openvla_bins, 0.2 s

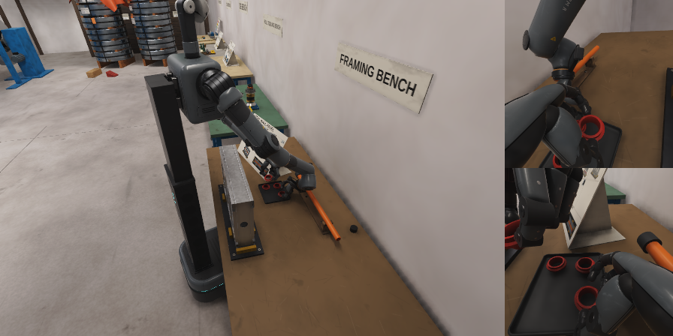R 170 144 1465, -56 68 47, 11 -50 86, 29, tips 17 15 108, 27 77 109, 6 44 75, -13 40 67. L 89 56 1413, -22 93 28, -87 -32 38, 23, tips 18 -19 108, 26 -73 109, 6 -44 67, -13 -41 60. Base. Camera 984, -3 -82 -57

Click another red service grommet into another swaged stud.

128 132 131 128 128 128 76 128 128 128 128 128 128 128 128 128 128 128 128 128 128 128 128 128 128 22 128 128 128 128 128 128 128 128 128 128 128 128 128 128 128
